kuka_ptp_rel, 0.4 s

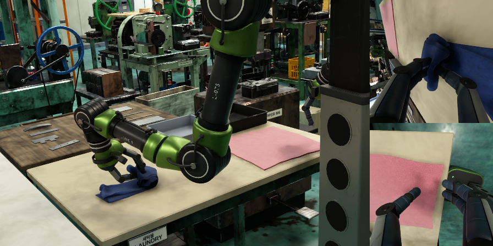R joints 16 -13 135 23 -85 152, 412 -263 90, 4 2 -100, -95 -32 -5, 41, tips 0 -30 145, 12 28 146, -12 28 147. L joints 37 9 100 8 -112 -112, 456 365 48, 16 -73 -67, -12 65 -75, 3, tips 0 13 145, 12 -7 149, -12 -8 148. Torso joints 593. Base. Camera -782 717 581, 88 -37 -29, -40 -91 -7

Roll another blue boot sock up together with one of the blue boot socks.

R: PTP_REL {A1 -0.07, A2 0.01, A3 0.01, A4 -0.06, A5 0.00, A6 0.06}
R: GRIP(40.7)
L: PTP_REL {A1 0.10, A2 0.16, A3 -0.36, A4 0.13, A5 -0.02, A6 -0.21}
L: GRIP(0.0)
